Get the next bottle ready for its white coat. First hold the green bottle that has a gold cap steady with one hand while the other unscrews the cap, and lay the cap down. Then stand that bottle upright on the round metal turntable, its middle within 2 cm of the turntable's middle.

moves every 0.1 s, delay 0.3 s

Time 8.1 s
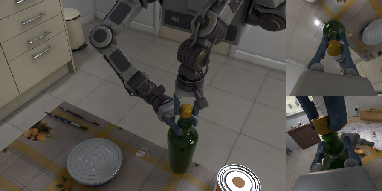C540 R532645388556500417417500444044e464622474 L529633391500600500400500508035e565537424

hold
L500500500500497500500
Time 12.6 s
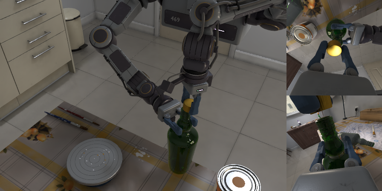C540 R532645388556500417417500444043e464622475 L533624387499600500470500595034e585547400

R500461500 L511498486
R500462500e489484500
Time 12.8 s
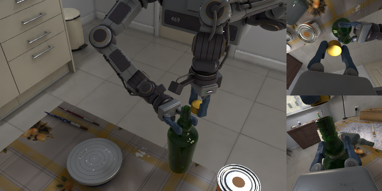C540 R532643388556501417417500444044e463621474 L537623382499600500469499595034e589547399

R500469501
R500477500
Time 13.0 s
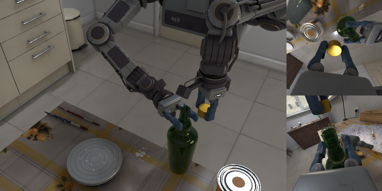C540 R532638387556500417417500444044e462619474 L539622380499600500469499595034e590547399

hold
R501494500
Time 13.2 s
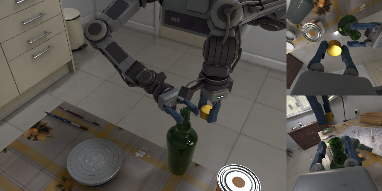C540 R531632388556500417417500444044e460616474 L540622379500600500469500595034e591547399

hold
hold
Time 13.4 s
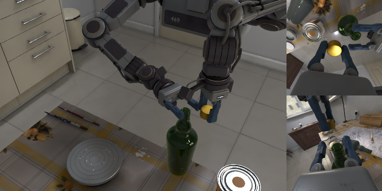C540 R532629388556500417417500444044e459615474 L540622378500600500469500595034e591547399

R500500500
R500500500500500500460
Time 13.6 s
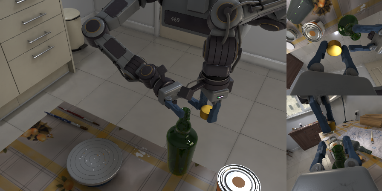C540 R532628388556500417417500444044e458614474 L540622378500600500469500595034e591547399

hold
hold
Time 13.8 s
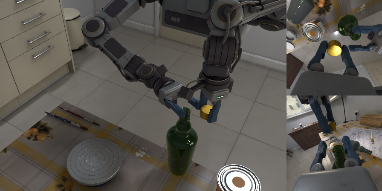C540 R532628388556500417417500444034e458614474 L540622378500600500469500595034e591547399

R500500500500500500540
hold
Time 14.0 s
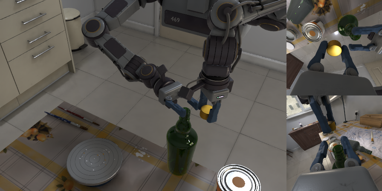C540 R532628388556500417417500444034e458614474 L540622379500600500469500595034e591547399

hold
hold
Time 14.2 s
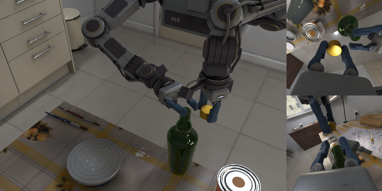C540 R532628388556500417417500444021e458614474 L540622378500600500469500595034e591547399

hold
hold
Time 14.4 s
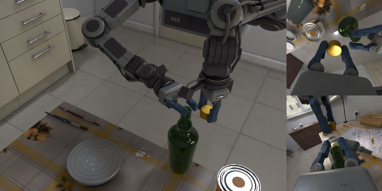C540 R532628388556500417417500444023e458614474 L540622379500600500469500595034e591547399

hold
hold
